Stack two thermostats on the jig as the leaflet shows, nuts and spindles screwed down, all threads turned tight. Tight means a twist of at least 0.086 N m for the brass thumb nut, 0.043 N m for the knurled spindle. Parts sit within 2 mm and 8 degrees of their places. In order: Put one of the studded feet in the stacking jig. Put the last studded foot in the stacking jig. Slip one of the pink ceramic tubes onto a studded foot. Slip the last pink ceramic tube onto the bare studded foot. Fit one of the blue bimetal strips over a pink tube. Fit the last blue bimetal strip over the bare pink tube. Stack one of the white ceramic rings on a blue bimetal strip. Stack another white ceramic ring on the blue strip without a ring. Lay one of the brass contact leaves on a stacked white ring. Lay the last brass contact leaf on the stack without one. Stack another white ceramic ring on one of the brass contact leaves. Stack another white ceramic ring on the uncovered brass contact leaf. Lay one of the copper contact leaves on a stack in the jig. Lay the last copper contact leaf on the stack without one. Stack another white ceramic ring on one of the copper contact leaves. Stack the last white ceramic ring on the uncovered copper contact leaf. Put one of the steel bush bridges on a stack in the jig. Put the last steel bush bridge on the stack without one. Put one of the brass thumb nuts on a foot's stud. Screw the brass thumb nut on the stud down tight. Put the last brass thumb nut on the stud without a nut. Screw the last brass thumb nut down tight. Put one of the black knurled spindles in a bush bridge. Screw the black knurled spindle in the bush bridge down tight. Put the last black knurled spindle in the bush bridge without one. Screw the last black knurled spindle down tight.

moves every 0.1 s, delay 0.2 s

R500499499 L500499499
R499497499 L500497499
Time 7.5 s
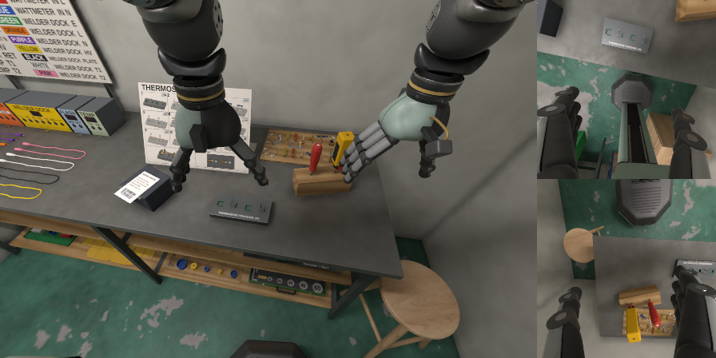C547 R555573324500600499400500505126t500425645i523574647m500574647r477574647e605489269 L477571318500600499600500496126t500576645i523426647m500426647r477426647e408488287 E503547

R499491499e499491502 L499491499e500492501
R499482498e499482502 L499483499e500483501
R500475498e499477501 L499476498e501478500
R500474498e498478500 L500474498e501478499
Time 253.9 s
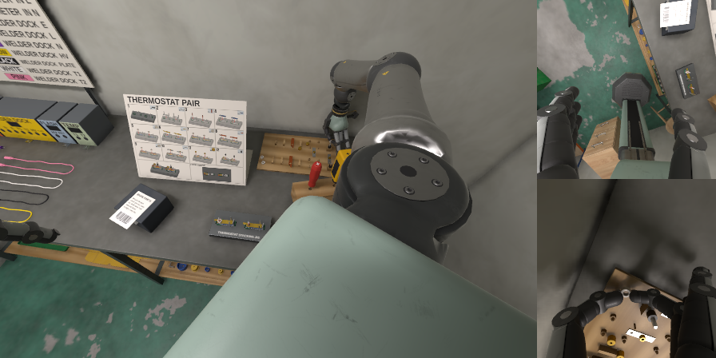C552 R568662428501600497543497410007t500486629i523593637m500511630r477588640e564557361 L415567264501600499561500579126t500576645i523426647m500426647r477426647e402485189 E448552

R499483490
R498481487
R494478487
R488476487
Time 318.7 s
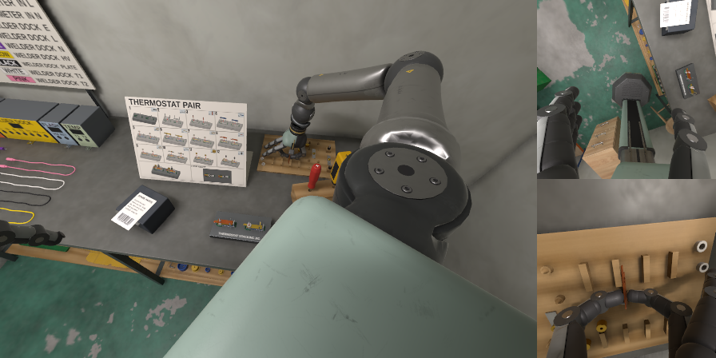C552 R521666407487599502402487515002t500488630i523602629m500507631r477602629e572556358 L415569264501600499561500579126t500576645i523426647m500426647r477426647e402486189 E448552

Rt500501498i500498502m500496497r500498502
Ri500494505r500494505
Rt500502498i500494505m500495497
Ri500494505m500496498r500494505
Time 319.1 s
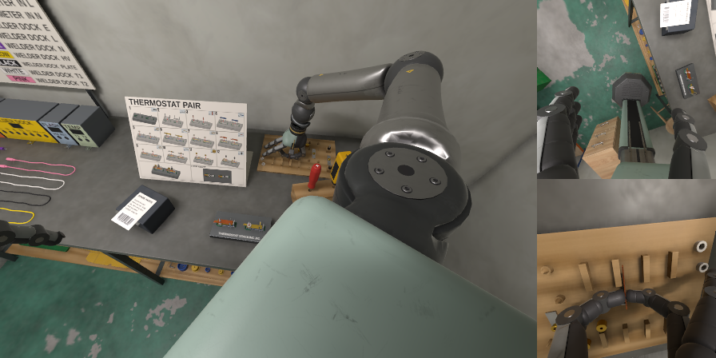C552 R521666407487599502402487515000t500490629i523602629m500506631r477602630e572556358 L415569264501600499561500579126t500576645i523426647m500426647r477426647e402486189 E448552

Ri500494505r500494505
Ri500493505r500494504
Ri500496503r500498501
hold
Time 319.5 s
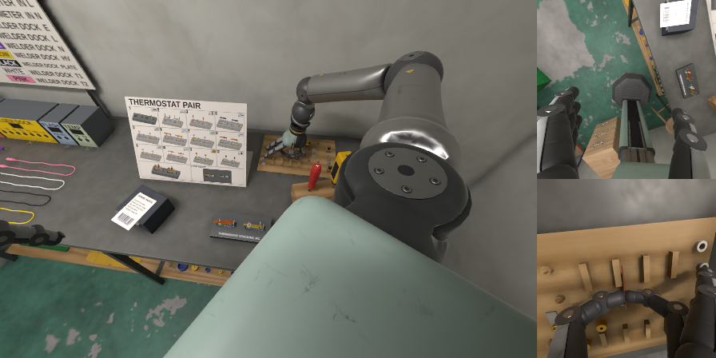C552 R521666407487599502402487515000t500490629i523595635m500505630r477595636e572556358 L415569264501600499561500579126t500576645i523426647m500426647r477426647e402486189 E448552

R500498499t500502499i500498501r500497502
R500498501i500499500r500495503
R501498503
R501498507i500498501e492497506
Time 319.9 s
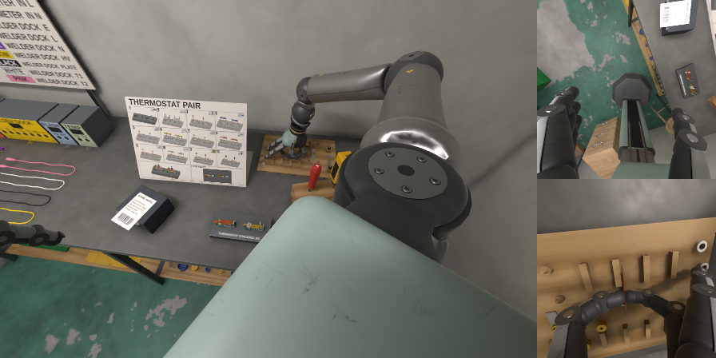C552 R521666407487599502402487515000t500490628i523591639m500505630r477592638e572556358 L415569264501600499561500579126t500576645i523426647m500426647r477426647e402486189 E448552

R501498511
R500498512
R502500511
R501499508
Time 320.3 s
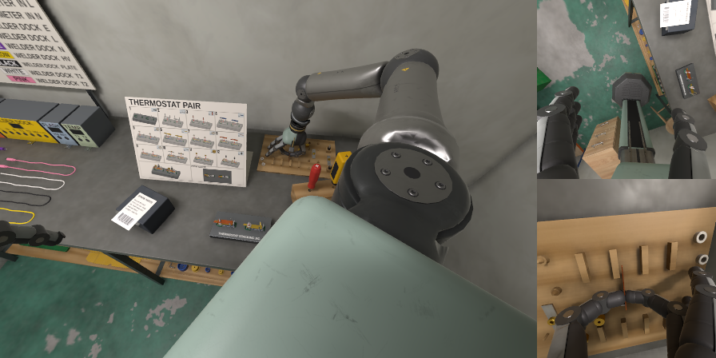C552 R521666410487599502402487515000t500490629i523589639m500505630r477587640e570555359 L415569264501600499561500579126t500576645i523426647m500426647r477426647e402486189 E448552

R501498505
hold
R501499500
R501500499
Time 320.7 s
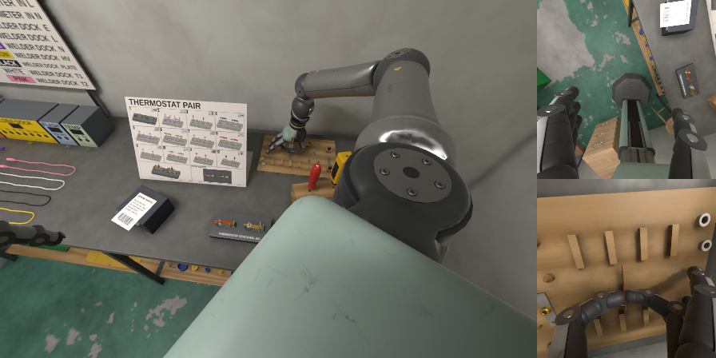C552 R521666414487599502402487515000t500490629i523588640m500505630r477587640e567555360 L415569264501600499561500579126t500576645i523426647m500426647r477426647e402486189 E448552

hold
hold
hold
Rt500501500m500498499
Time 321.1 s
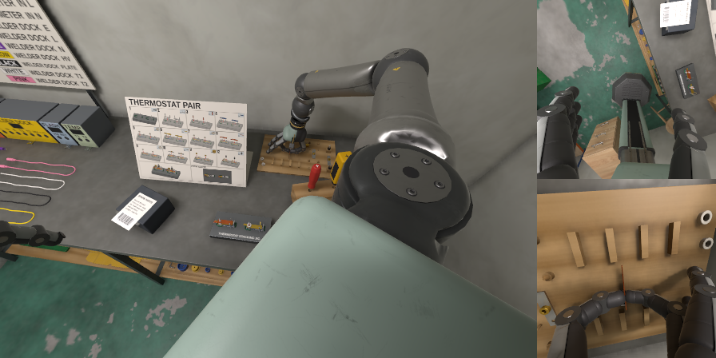C552 R521666415487599502402487515000t500490629i523588640m500505630r477587640e567555360 L415569264501600499561500579126t500576645i523426647m500426647r477426647e402486189 E448552

Rt500501500m500499500
Rt500499500m500501500
hold
Rt500498499m500501499
Rm500501500
Rt500495500m500505500
Rt500492500i500507495m500510500r500507495
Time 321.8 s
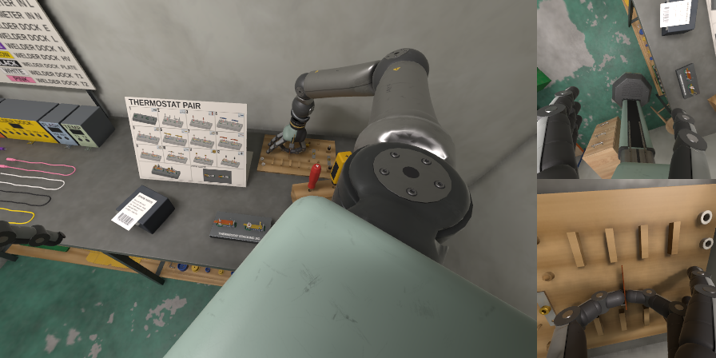C552 R521666415487599502402487515000t500488629i523588640m500506630r477587640e567555360 L415569264501600499561500579126t500576645i523426647m500426647r477426647e402486189 E448552

Rt500491500i500511493m500512500r500511492
Rt500494500i500511492r500511492
Ri500508494
Ri500505496r500505496
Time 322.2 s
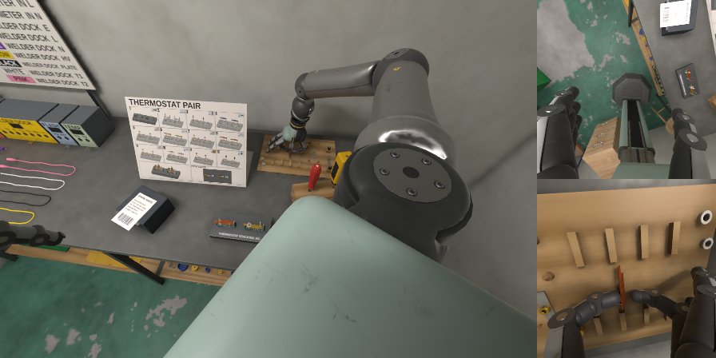C552 R521666415487599502402487515015t500482628i523594636m500515630r477593636e567555360 L415569264501600499561500579126t500576645i523426647m500426647r477426647e402486189 E448552

Rr500504497
Rt500500501i500501499
hold
hold
hold
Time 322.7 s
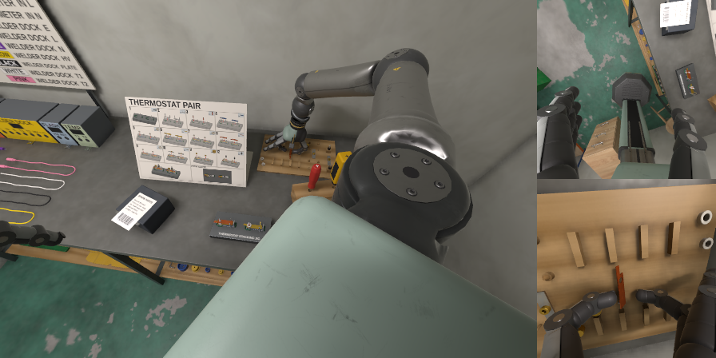C552 R521666415487599502402487515023t500479629i523602630m500520630r477603629e567555360 L415569264501600499561500579126t500576645i523426647m500426647r477426647e402486189 E448552

Ri500502498
R500498498
R500496498
R500493499
R500491499
R500490499
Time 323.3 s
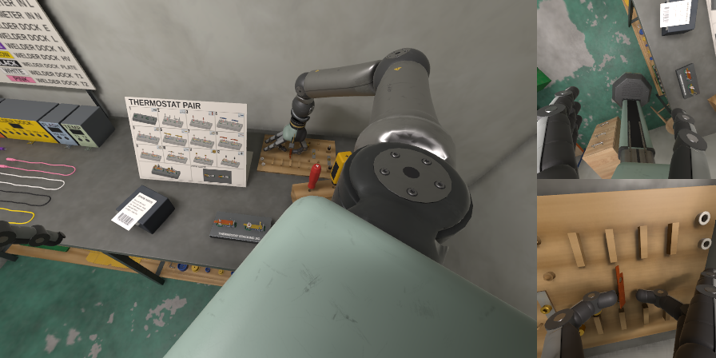C552 R521665415487599502402487515023t500479629i523601631m500520630r477603629e567555360 L415569264501600499561500579126t500576645i523426647m500426647r477426647e402486189 E448552

R500490499
R500492498
R500495498
hold
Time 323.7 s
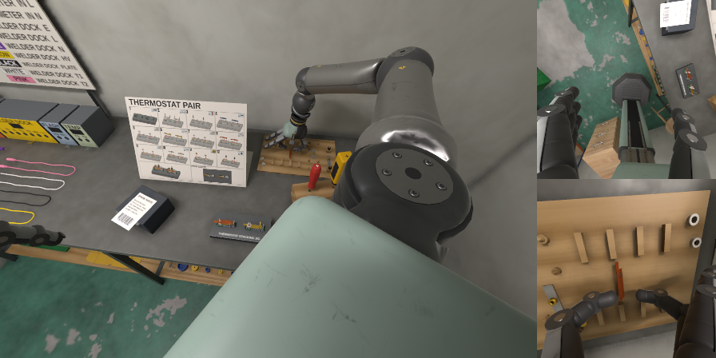C552 R521662415487599502402487515023t500479629i523601631m500520630r477603629e568555360 L415569264501600499561500579126t500576645i523426647m500426647r477426647e402486189 E448552

R500498499
hold
hold
R503499496500500498500
R507500492499500496500
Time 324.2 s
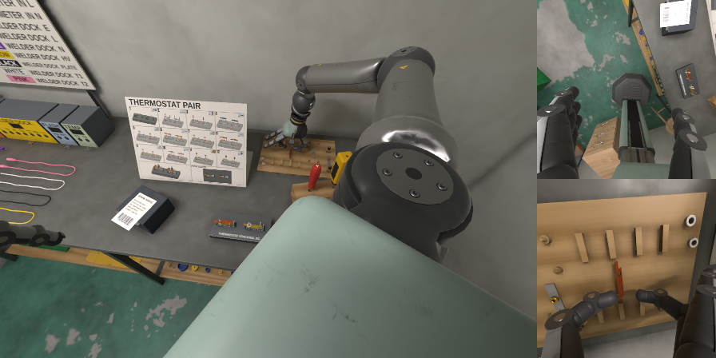C552 R521661415487599502402487515023t500479629i523601631m500520630r477603629e569554359 L415569264501600499561500579126t500576645i523426647m500426647r477426647e402486189 E448552

R510501489499500495500
R511501488499501494500
R508500491
R504500495500500498500
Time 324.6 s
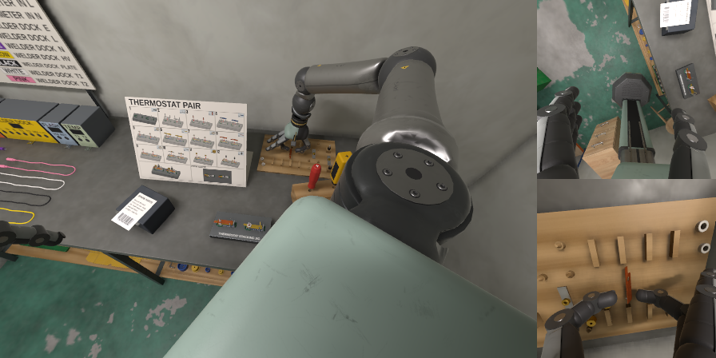C552 R525662412493600501401493515023t500479629i523601631m500520630r477603629e569554359 L415569264501600499561500579126t500576645i523426647m500426647r477426647e402486189 E448552

R502502497500500498500
R500504498
R500503499
R500502499
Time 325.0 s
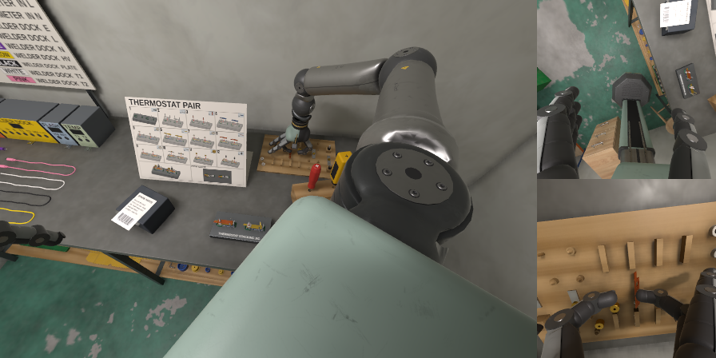C552 R526663410497600500401497516023t500479629i523601631m500520630r477603629e569554359 L415569264501600499561500579126t500576645i523426647m500426647r477426647e402486189 E448552

R500502499
hold
R501501498
R501502498
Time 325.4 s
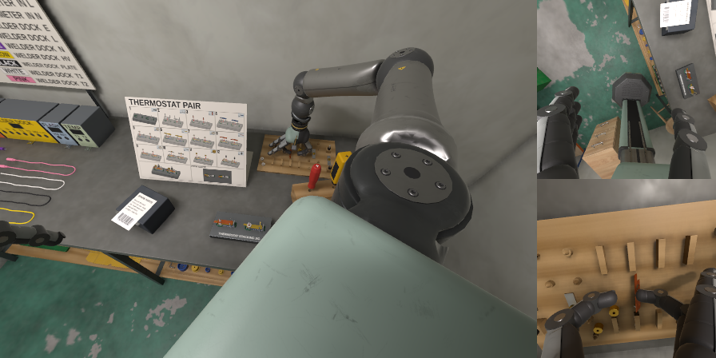C552 R526665410497600500401497516023t500479629i523601631m500520630r477603629e568555360 L415569264501600499561500579126t500576645i523426647m500426647r477426647e402486189 E448552

hold
hold
R500496499
R500493499
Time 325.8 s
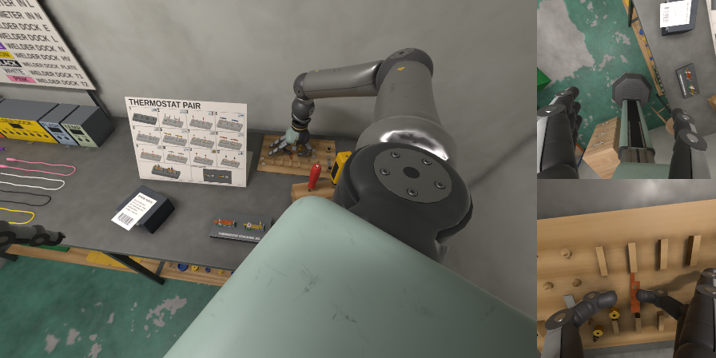C552 R526666410497600500401497516023t500479629i523601631m500520630r477603629e568555360 L415569264501600499561500579126t500576645i523426647m500426647r477426647e402486189 E448552

R499491499
R499491499
R496493502
R493495505
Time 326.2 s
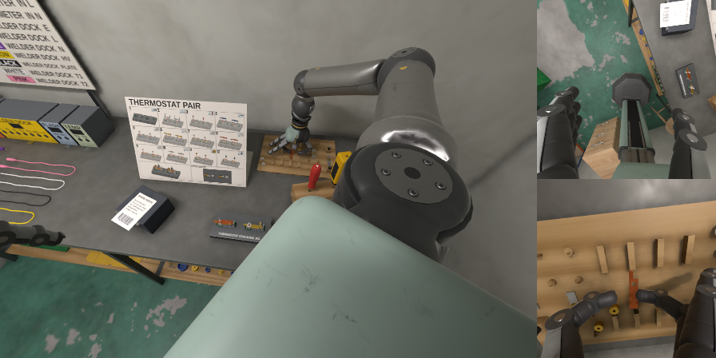C552 R526663410497600500401497516023t500479629i523601631m500520630r477603629e569555359 L415569264501600499561500579126t500576645i523426647m500426647r477426647e402486189 E448552

R493496504
R496497502
R498498501
hold
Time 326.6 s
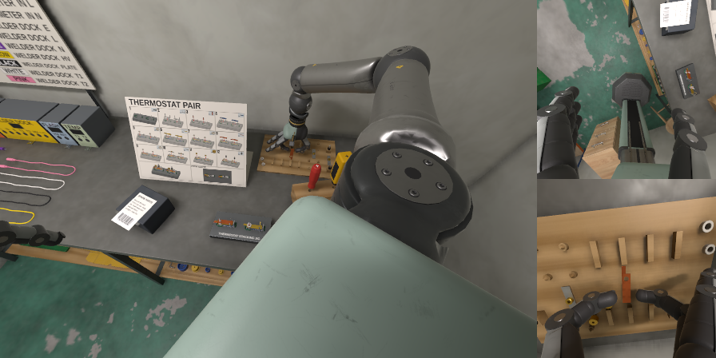C552 R524662412497600500401497516023t500479629i523601631m500520630r477603629e567554360 L415569264501600499561500579126t500576645i523426647m500426647r477426647e402486189 E448552

hold
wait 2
Rt500503500i500502498m500497500
R500499498500501500500t500502499i500501499m500498499
R501499498t500503499i500499501m500496499r500497503
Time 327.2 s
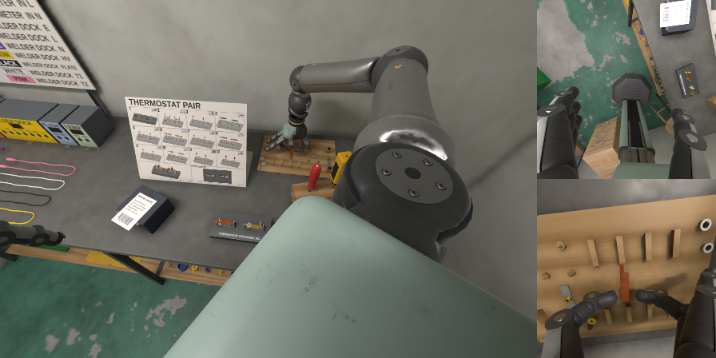C552 R523662412497600500401497516023t500479629i523601631m500519630r477603629e566554361 L415569264501600499561500579126t500576645i523426647m500426647r477426647e402486189 E448552

R501500499500501500500t500502500i500502498m500498500r500500499
R500500499500502499500t500501500m500498500r500499500
Ri500503497m500500501r500502498
R500499498500501500500m500499500r500501499
